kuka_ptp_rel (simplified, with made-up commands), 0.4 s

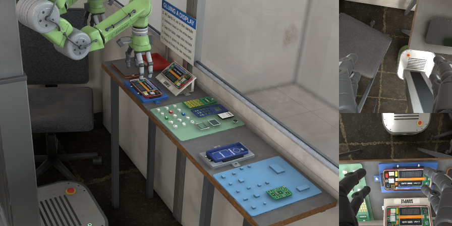R joints -16 -44 76 77 126 140 52, 370 -112 121, -1 0 -100, 0 100 0, 99, tips 18 -59 147, 18 57 147, -18 57 147, -18 -57 147. L joints 22 -41 70 85 61 -149 135, 354 310 133, 0 0 -100, 10 -99 0, 126, tips 18 74 147, 18 -74 147, -18 -74 147, -18 74 147. Torso joints 787. Base. Camera -406 -1742 961, 43 76 -49, 88 -47 5

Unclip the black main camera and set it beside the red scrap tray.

R: PTP_REL {A1 8.42, A2 9.52, A3 4.94, A4 -12.84, A5 -2.48, A6 3.27, A7 -10.90}
R: GRIP(72.9)
R: SET_thumb({thumb_x 0.0, thumb_y 9.3, thumb_z 0.1})
R: SET_index({index_x 0.0, index_y -13.3, index_z -0.1})
R: SET_middle({middle_x 0.0, middle_y -13.3, middle_z -0.1})
R: SET_ring({ring_x 0.0, ring_y 13.3, ring_z -0.1})
L: PTP_REL {A1 0.77, A2 0.65, A3 -1.38, A4 0.92, A5 0.40, A6 -0.44, A7 0.09}
SET_torso({t1 2.4})
